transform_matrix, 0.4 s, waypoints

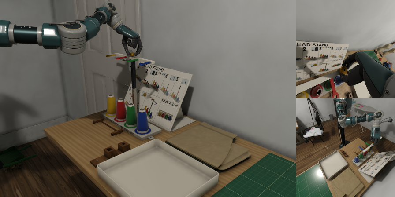R 629 -482 1150, 2 -1 -100, 35 -94 1, 22, tips 15 28 124, 24 66 125, 5 65 125, -10 43 56, -22 42 51. Base. Camera -474 -1095 1384, 84 41 -35, 43 -90 -2
matrix: 0.937 0.349 0.018 0.629 0.349 -0.937 -0.007 -0.482 0.014 0.012 -1.000 1.150; gripper: 0.022; thumb: 0.015 0.028 0.124; index: 0.024 0.066 0.125; middle: 0.005 0.065 0.125; ring: -0.010 0.043 0.056; little: -0.022 0.042 0.051
base: 0.000 0.000 0.000

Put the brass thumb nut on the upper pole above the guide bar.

matrix: 0.347 0.937 0.019 0.627 0.938 -0.347 -0.007 -0.484 0.000 0.021 -1.000 1.151; gripper: 0.028; thumb: 0.015 0.026 0.124; index: 0.024 0.069 0.125; middle: 0.005 0.068 0.125; ring: -0.011 0.043 0.056
